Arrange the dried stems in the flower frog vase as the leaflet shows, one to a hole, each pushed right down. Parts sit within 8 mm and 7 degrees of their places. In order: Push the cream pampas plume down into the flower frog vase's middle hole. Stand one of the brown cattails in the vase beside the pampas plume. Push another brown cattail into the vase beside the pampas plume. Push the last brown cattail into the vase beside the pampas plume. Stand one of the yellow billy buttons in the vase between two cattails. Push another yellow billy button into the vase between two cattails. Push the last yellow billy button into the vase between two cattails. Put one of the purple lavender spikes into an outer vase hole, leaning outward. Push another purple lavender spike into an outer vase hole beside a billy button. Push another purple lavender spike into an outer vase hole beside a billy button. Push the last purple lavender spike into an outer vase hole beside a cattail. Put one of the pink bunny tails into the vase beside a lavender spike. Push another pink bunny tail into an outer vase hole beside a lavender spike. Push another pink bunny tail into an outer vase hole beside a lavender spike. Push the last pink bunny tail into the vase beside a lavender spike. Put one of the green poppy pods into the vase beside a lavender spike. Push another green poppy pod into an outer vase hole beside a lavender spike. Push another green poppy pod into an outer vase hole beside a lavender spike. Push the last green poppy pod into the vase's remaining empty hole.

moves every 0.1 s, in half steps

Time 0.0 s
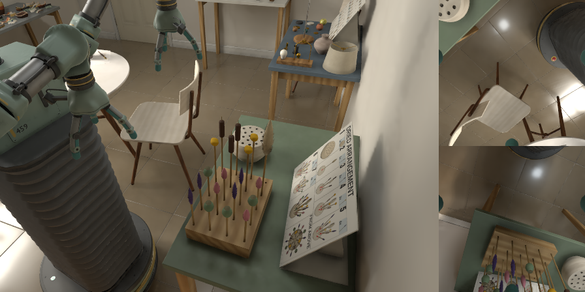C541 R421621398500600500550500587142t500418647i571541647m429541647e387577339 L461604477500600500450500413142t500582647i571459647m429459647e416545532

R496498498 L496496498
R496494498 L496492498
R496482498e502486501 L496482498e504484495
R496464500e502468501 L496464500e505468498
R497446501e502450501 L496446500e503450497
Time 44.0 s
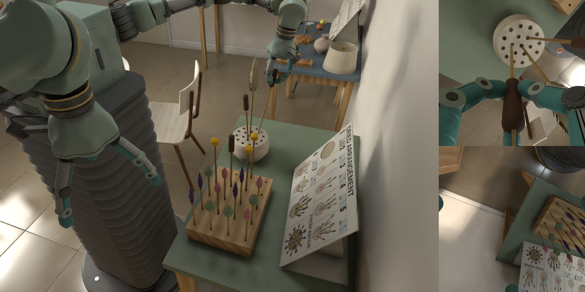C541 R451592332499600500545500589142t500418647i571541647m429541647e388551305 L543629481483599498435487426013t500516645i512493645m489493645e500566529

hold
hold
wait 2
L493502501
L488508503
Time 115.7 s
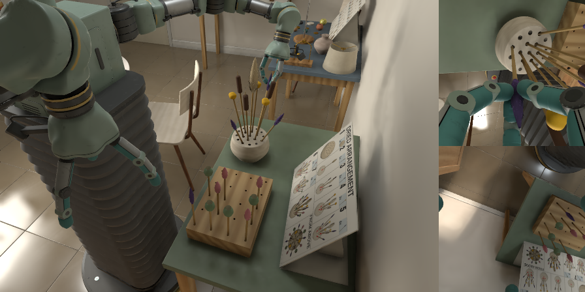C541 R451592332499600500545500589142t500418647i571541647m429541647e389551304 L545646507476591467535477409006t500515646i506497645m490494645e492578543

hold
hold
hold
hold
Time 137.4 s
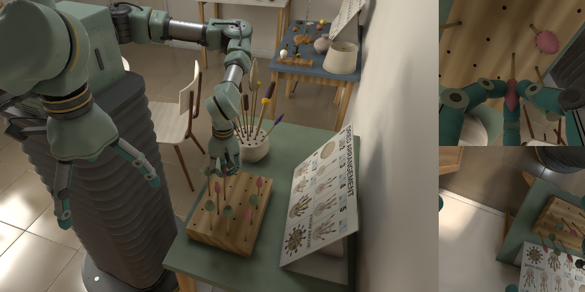C541 R451592331500600500545500589142t500418647i571541647m429541647e388551304 L500668409500600500424500435011t500514646i512493646m489493646e510590476

hold
hold
hold
L497466501
L496434500
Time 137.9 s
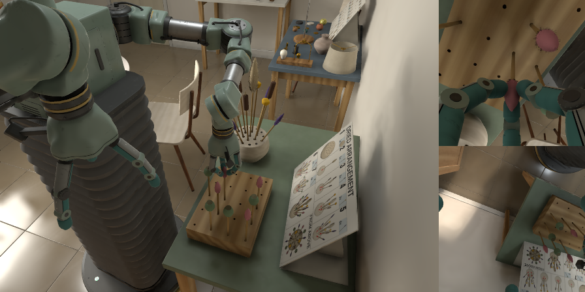C541 R451592331500600500545500589142t500418647i571541647m429541647e388551304 L500666409500600500424500435011t500514646i512493646m489493646e510589477

L496406498
L494398498500496500500
L498412499504486500500
L504434500508474501500
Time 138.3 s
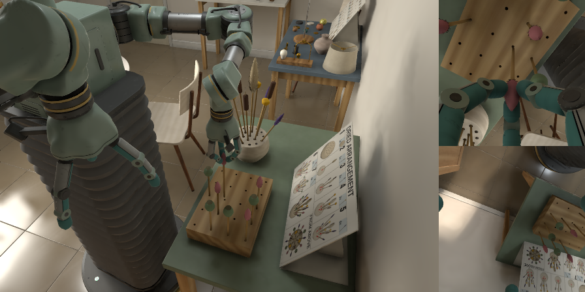C541 R451592331500600500545500589142t500418647i571541647m429541647e388551304 L499651409500600501426501432011t500514646i512493646m489493646e511580477

L515456506513464499500
L522472516513458499500
L532482527515454496500
L536488537515454496500
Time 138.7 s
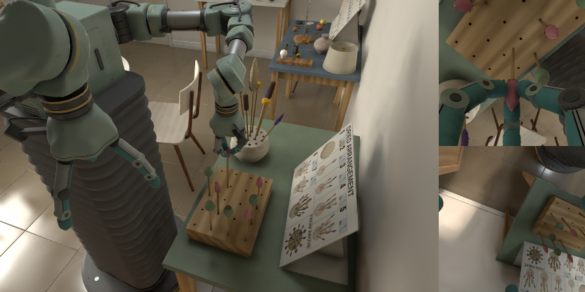C541 R451592331500600500545500589142t500418647i571541647m429541647e388551305 L503647411500600509444507418011t500514646i512493646m489493646e510575475

L543492547516454494500
L548492551516454494500
L554492556516454494500
L557492559515454496500
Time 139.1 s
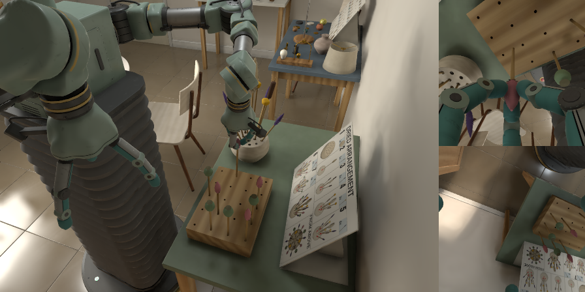C541 R451592331500600500545500589142t500418647i571541647m429541647e388551304 L511646419500598517467516407011t500514646i512493646m489493646e510573478

L558492562515454496500
L559492564515454496500
L561492565514452493500
L561490565514454493500
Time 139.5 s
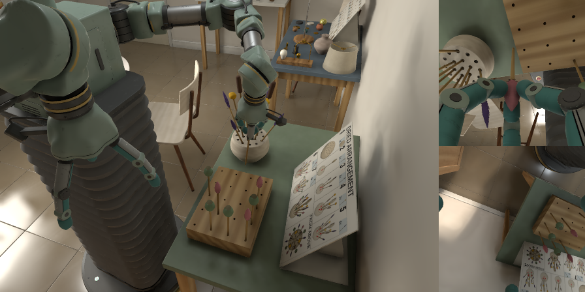C541 R451592331500600500545500589142t500418647i571541647m429541647e388551304 L521645429497597525493525403011t500514646i512493646m489493646e511572482

L559490564515454496500
L558492562515454496500e500502511
L555494560515454496500e501506503
L551496559515454496500e502512501
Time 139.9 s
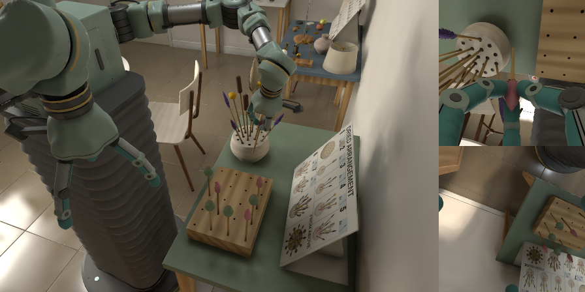C541 R451592331500600500545500589142t500418647i571541647m429541647e388551304 L531644439491595531518532407011t500514646i512493646m489493646e511571485

L546502555515454496500e501508494
L540506550515456496500e501510487
L533512545514464497500e500512485
L526512537510472496500e502514486
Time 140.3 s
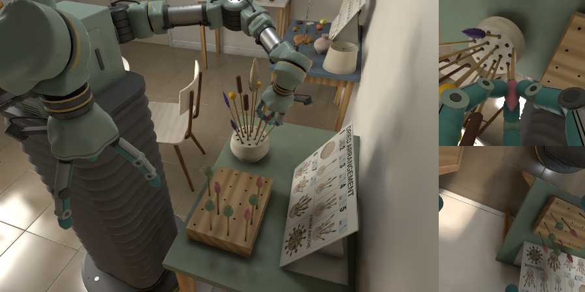C541 R451592331500600500545500589142t500418647i571541647m429541647e388551304 L537645447485592536539539417011t500514646i512493646m489493646e511572485

L515510526508484497500e501512487
L507504514503492497500e501512494
Le501510494
hold
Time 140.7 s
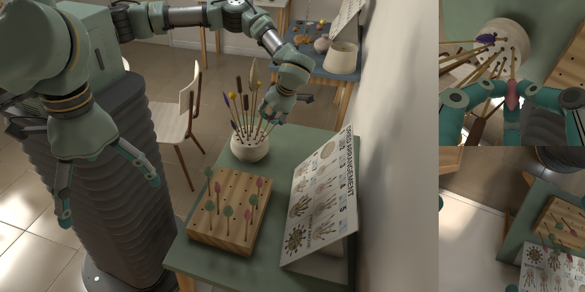C541 R451592331500600500545500589142t500418647i571541647m429541647e388551305 L539646449484591537544540420011t500514646i512493646m489493646e511574485

hold
hold
L493504506
L490508509
L489514511
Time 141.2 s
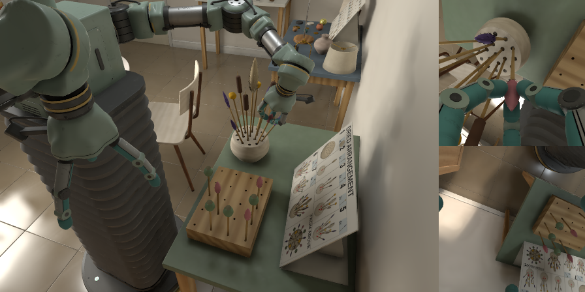C541 R451592331500600500545500589142t500418647i571541647m429541647e388551304 L538647450484591537544540420011t500514646i512493646m489493646e511574486

L490520509
L491530511
L492540514
L490550519
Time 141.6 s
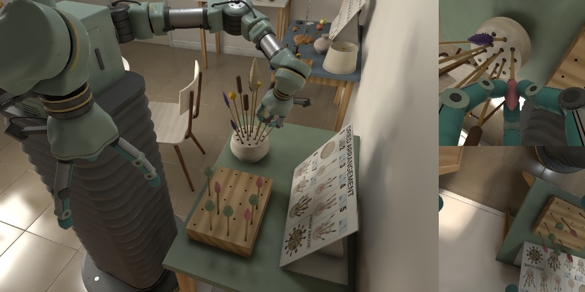C541 R451592331500600500545500589142t500418647i571541647m429541647e388551304 L537652451484591537544540420011t500514646i512493646m489493646e511577487

L488554523
L490540519
Li487509492m513508493
L496506505
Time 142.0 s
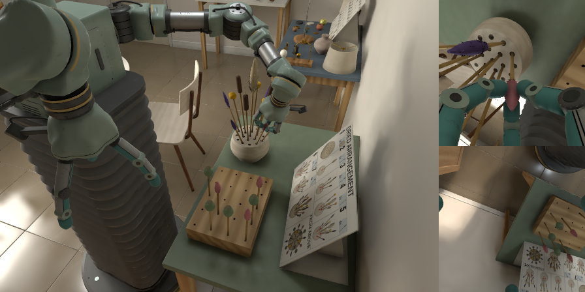C541 R451592331499600500545500589142t500418647i571541647m429541647e388551304 L536659454484591537544540420011t500514646i512493646m489494646e511582490

hold
hold
Lt500494497i493504496m507504496
Lt500499500i499500500m501500500
Lt500502500i501499500m499499500
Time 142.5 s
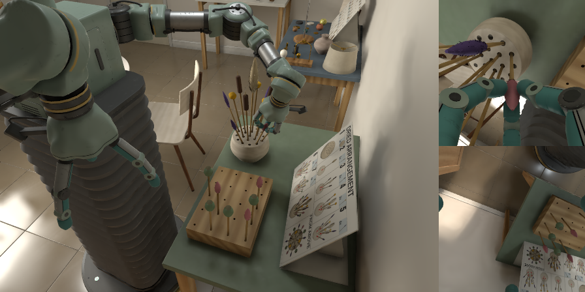C541 R451592331500600500545500589142t500418647i571541647m429541647e388551304 L536659454484591537544540420012t500515646i513493646m488493646e511582490

Lt500503500i502499500m498499500
Lt500504500i503498500m497498500
Lt500503500
Li503499500m497498500
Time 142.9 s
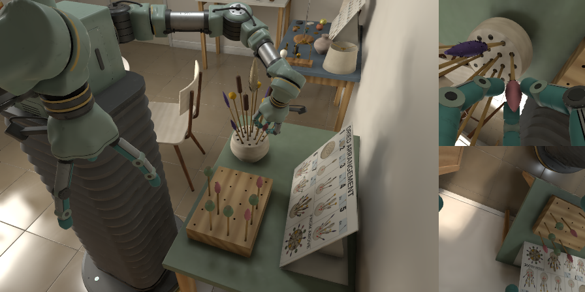C541 R451592331499600500545500589142t500418647i571541647m429541647e388551304 L536659454484591537544540420019t500519646i515491646m486491646e511582490

Li502499500m497499500
L500480496t500504500i504498500m495498500
L505452483m496498500
L508434471496504500500i503498500
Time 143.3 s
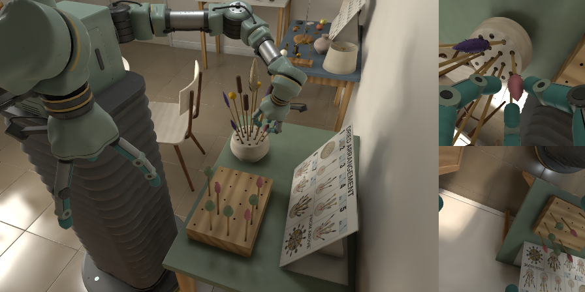C541 R451592332499600500545500589142t500418647i571541647m429541647e388551304 L536656453484591537544540420027t500522646i519490646m481489646e511580489

L506434461489510500500
L496454444483520499500
L484478419477528497500
L471498394474532495500
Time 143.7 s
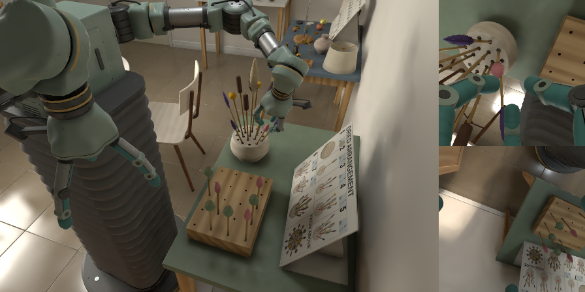C541 R451592331500600500545500589142t500418647i571541647m429541647e388551304 L536649442489595530535532412029t500523646i520489646m481489646e511576487

L464512376472534495500
L461518366472532495500
L460520364472532495500
L461520366471532496500
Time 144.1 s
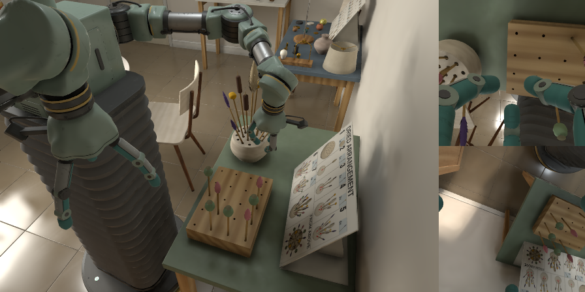C541 R451592331500600500545500589142t500418647i571541647m429541647e388551304 L531652420496598517519517403029t500523646i520489646m481489646e511579478

L463520373469532496500
L465520389471530496500
L471520409476524496500
L479516437484516497500
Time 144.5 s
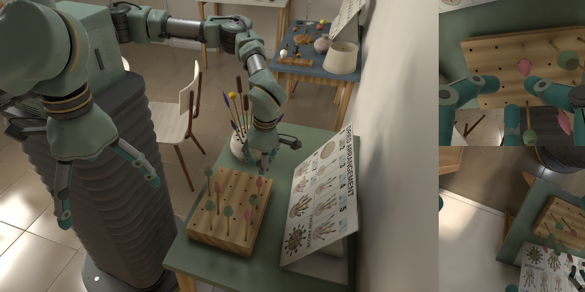C541 R451592331500600500545500589142t500418647i571541647m429541647e388551304 L526656402499600503503503400029t500523646i520489646m481489646e509584469

L488508467
L493502486496504500500
hold
hold
hold
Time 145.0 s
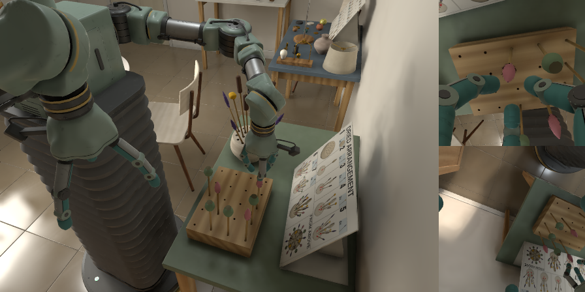C541 R451592331500600500545500589142t500418647i571541647m429541647e388551304 L525657399499600500501500400029t500523646i520489646m481489646e509586467

L501518507498500499500
L505540509t500497500i497501500m502501500
L505558509t500497499i496502499m504502499
L504560506t500497500i498501500m502501500
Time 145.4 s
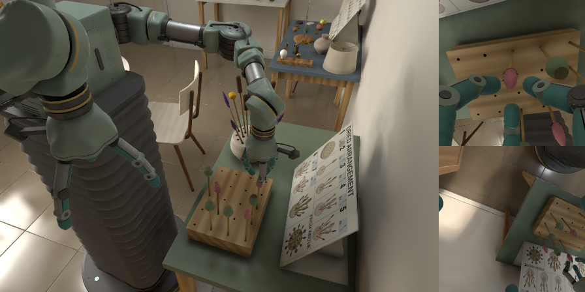C541 R451592331500600500545500589142t500418647i571541647m429541647e388551304 L526662399500600500501500400026t500521646i518489646m482490646e508589467

L500544504t500497499i496503498m504502498
Lt500500501i500500501m500500501
Lt500497499i495503498m504503498
Lt500498501i499500501m500500501
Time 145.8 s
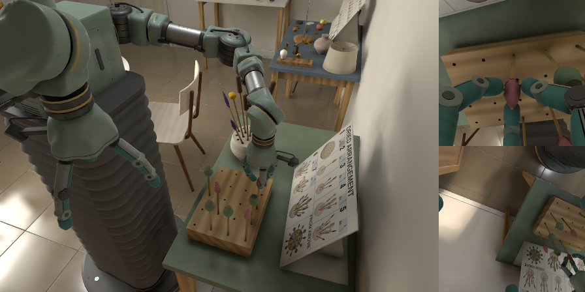C541 R451592331500600500545500589142t500418647i571541647m429541647e388551304 L526668399500600500501500400021t500519646i516491646m484491646e508593466

Lt500496501i497502501m503502501
Lt500497501
L499498502t500495500i497502501m503502501
Lt500494500i495503500m505502500
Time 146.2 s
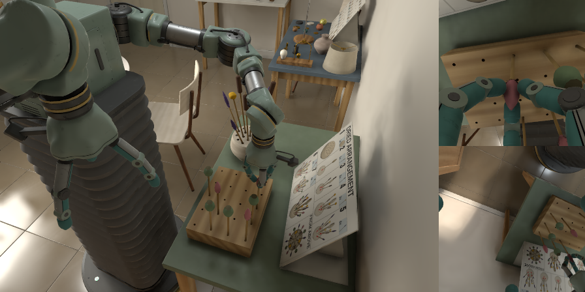C541 R451592331500600500545500589142t500418647i571541647m429541647e388551304 L526668399500600500501500400014t500515647i513492647m486492647e508593466

Lt500499500i497501500m505503500
Lt500496497i494503496m506503496
Lt500491495i488507493m511507493
Lt500487493i484509490m515509490
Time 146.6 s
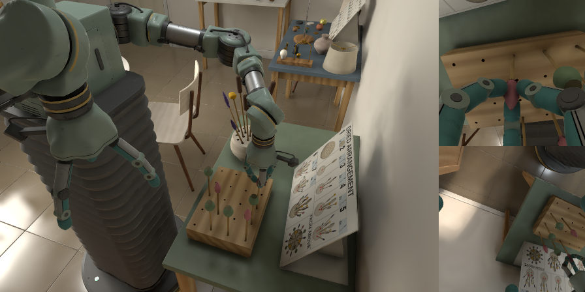C541 R451592331500600500545500589142t500418647i571541647m429541647e388551304 L526668399500600500501500400011t500514647i512493647m488493647e508593466

hold
hold
L495464502
L493432501501500498500
L494406499
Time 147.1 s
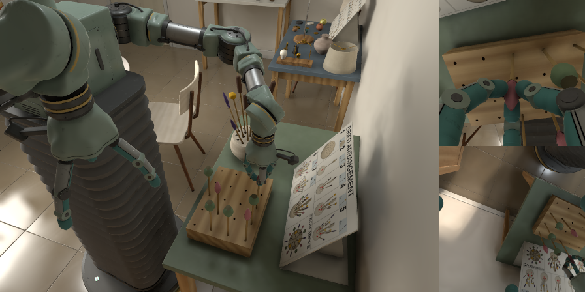C541 R451592331499600500545500589142t500418647i571541647m429541647e388551304 L526664399500600500501500400010t500513646i512493647m488493647e508590467

L492406503
L487422514497498501500e506464516
L480444531493496501500
L464460563488494502500
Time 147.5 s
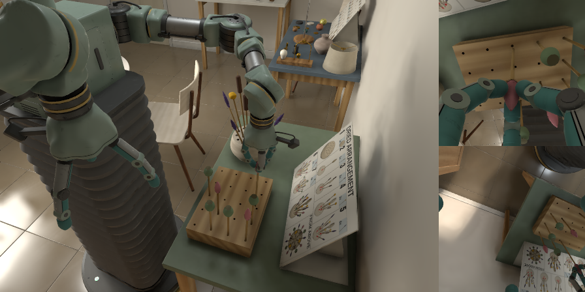C541 R451592331500600500545500589142t500418647i571541647m429541647e388551304 L524651400500600499501499400010t500513646i512493647m488493647e509583470

L449468594484492502500
L437468617481490503500
L432466628479488504500
L431462631479488504500
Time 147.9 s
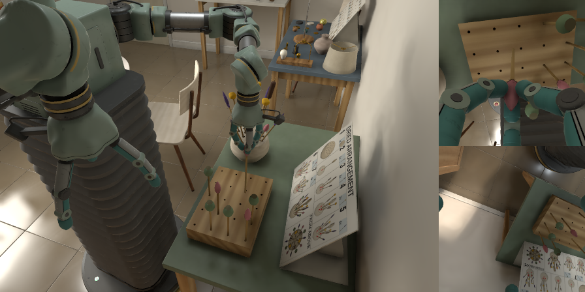C541 R451592331500600500545500589142t500418647i571541647m429541647e388551304 L515646416500599489507489401010t500513646i511493647m488493647e511583493

L433460632481488503500
L438456630481488503500
L442454632483486504500
L446452631485484504500
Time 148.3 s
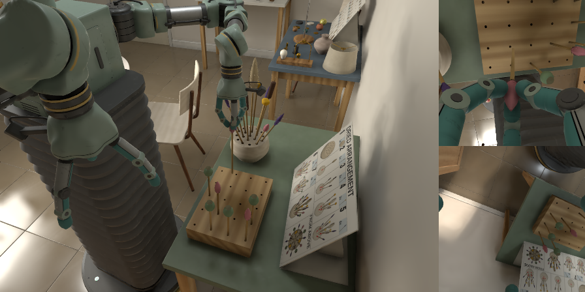C541 R451592331500600500545500589142t500418647i571541647m429541647e388551304 L506640437500598478514478403010t500513646i511493647m488493647e505583520

L450450633486484503500
L455448635488482503500
L462448636488482502500
L470448637488480502500
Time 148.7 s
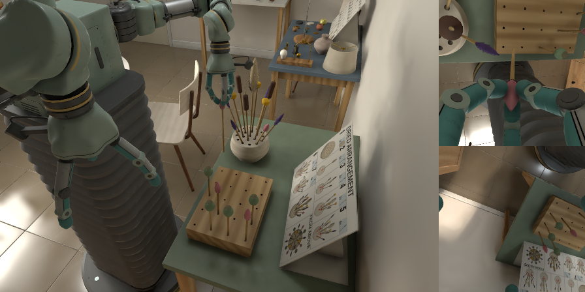C541 R451592332500600500545500589142t500418647i571541647m429541647e389551304 L498632458501596470523471407010t500513646i511493647m488493647e490580545

L480452639491478501500
L492458642491476501500
L502468642491474501500e354494598
L518486640494470499500e361500580
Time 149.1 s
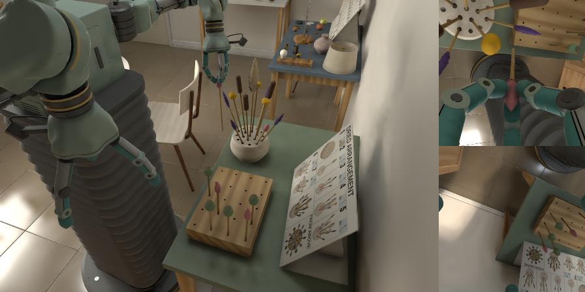C541 R451592332500600500545500589142t500418647i571541647m429541647e389551304 L497625481505594466535466413010t500513646i511493647m488493647e466577565

L533506636494468499500e379506559
L547534624496468500500e405502540
L558560609496470498500
L557584585496474498500
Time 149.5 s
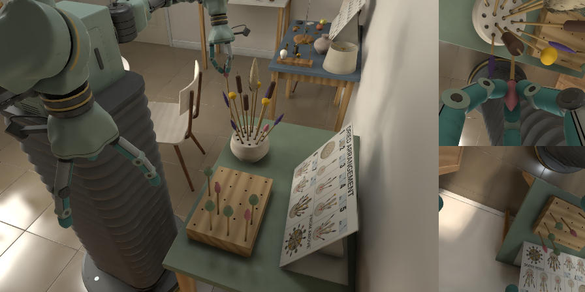C541 R451592332500600500545500589142t500418647i571541647m429541647e389551305 L504629501511592464550463422010t500513646i511493647m488493647e448578573

L551596565496478498500
L538590542496482498500
L523572527496488498500
L512544514
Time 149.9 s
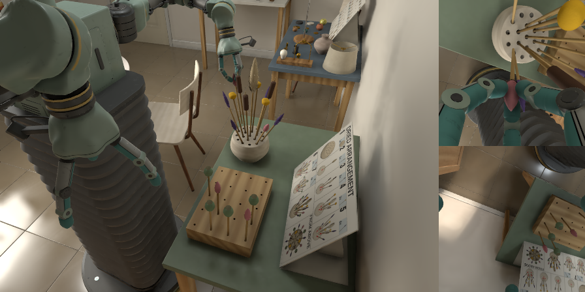C541 R451592332499600500545500589142t500418647i571541647m429541647e389551305 L511643510516591463558461428010t500513646i511493647m488493647e447578574

L502522505
L497506501500498500500
hold
hold
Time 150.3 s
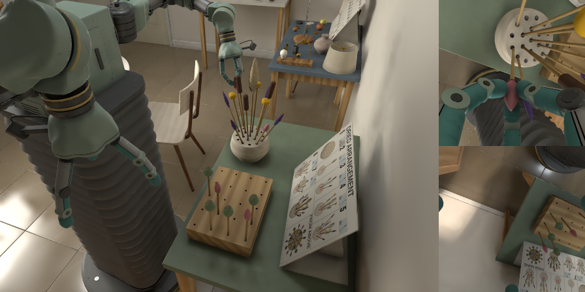C541 R451592332499600500545500589142t500418647i571541647m429541647e389551305 L512647510516591462559460429010t500513646i511493647m488493647e447578574

L498496499
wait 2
L497496497
hold
L497496497
hold
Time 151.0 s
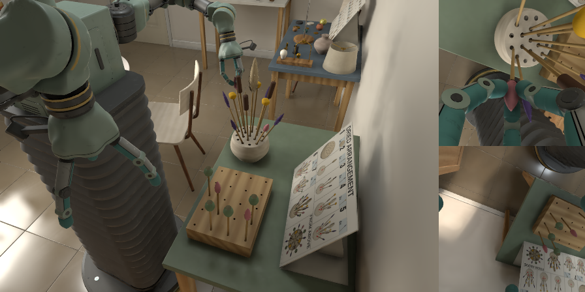C541 R451592332499600500545500589142t500418647i571541647m429541647e389551305 L512646510516591462559461429010t500513646i511493647m488493647e447578574

hold
L498504499
L501512498
L502518496
L502520490
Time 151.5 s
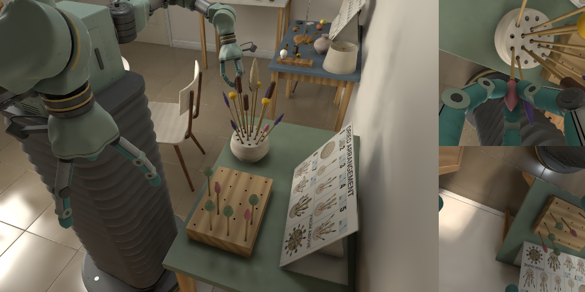C541 R451592332499600500545500589142t500418647i571541647m429541647e389551305 L513649510516591462559460429010t500513646i511493647m488493647e448578574

L503528484
L502536479t500489495m516509490
L504546476
L506552476
